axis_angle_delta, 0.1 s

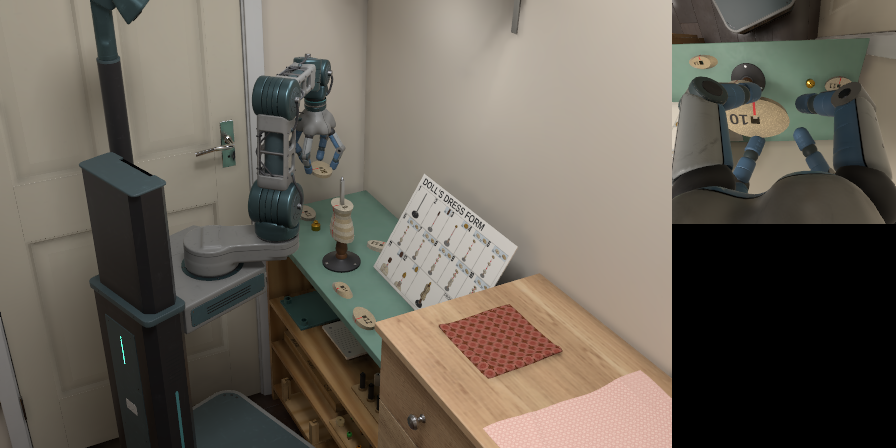R 468 43 276, 0 1 -100, 91 41 1, 61, tips 0 -49 157, 32 0 153, 0 31 154, -51 0 157. Base. Camera -1000 -1467 1300, 62 60 -50, 70 -71 0

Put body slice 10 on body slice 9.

position: -0.1 -4.6 2.8; rotation: -0.32 0.34 0.89 1.1; gripper: 4.6; thumb: 0.0 1.1 -0.2; index: 0.0 0.0 0.0; middle: 0.0 0.0 0.0; ring: 2.0 0.0 -0.5
base: 0.0 0.0 0.0
